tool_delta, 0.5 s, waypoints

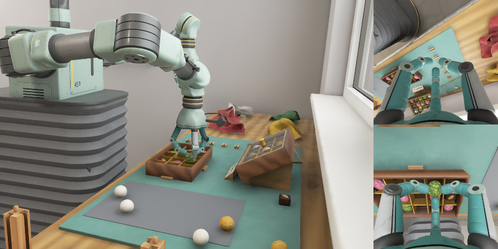R 23 322 985, 0 100 0, -75 0 -66, 24, tips 0 -22 132, 16 9 133, -17 9 133. L 4 154 1382, 0 100 0, 31 0 95, 15, tips 0 15 147, 14 -8 147, -13 -8 147. Base. Camera 384, 1 22 97, 100 -4 0

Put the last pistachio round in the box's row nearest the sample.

R500500513500500500485t500503499i498499498m503498498 L500500500500500500501t500501500i499501500m501501500 B500500500
